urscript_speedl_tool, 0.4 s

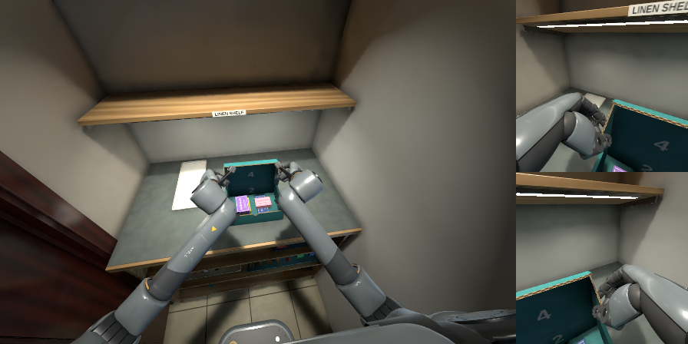R 86 494 480, -51 77 38, 57 -3 82, 8, tips 19 38 123, 25 67 126, 6 59 124, -13 55 120. L -131 495 453, 37 77 51, 77 4 -63, 9, tips 19 -37 122, 25 -66 126, 6 -58 124, -13 -56 121. Base. Camera 1525, 0 70 71, 100 0 0

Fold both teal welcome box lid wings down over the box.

speedl(in_tool([-0.006, -0.013, 0.002, 0.27, 0.01, -0.41]), a=5) # right
rq_move(195) # right
set_thumb([-0.005, -0.033, 0.003]) # right
set_index([0.000, 0.014, -0.002]) # right
set_middle([0.000, 0.014, 0.001]) # right
set_ring([-0.002, 0.021, 0.002]) # right
speedl(in_tool([-0.005, 0.013, 0.001, -0.26, 0.00, 0.43]), a=5) # left
rq_move(192) # left
set_thumb([-0.003, 0.030, 0.003]) # left
set_index([0.000, -0.012, -0.003]) # left
set_middle([0.000, -0.013, 0.001]) # left
set_ring([-0.001, -0.018, 0.000]) # left
set_base([0.000, 0.000, 0.000])
